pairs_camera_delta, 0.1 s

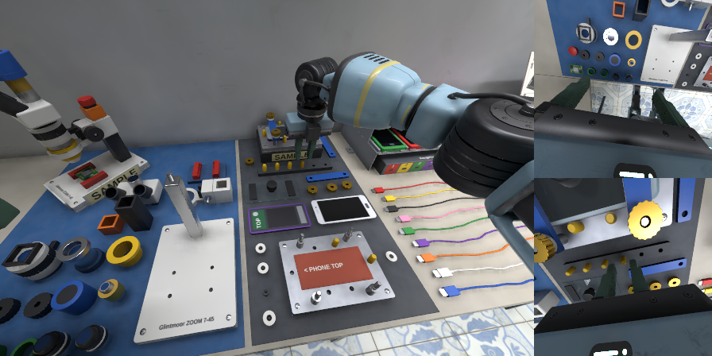R 105 -68 575, 0 70 71, 99 -10 11, 24. L -305 33 179, -1 70 71, 100 -2 3, 110. Base. Camera 414, 0 -71 -71

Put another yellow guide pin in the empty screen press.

R: position x=+0 y=+9 z=+8 rotation rx=-0.5 ry=+0.0 rz=+0.7 | L: position x=+0 y=+0 z=+0 | base forward=+0 left=+0 turn_left=+0.0
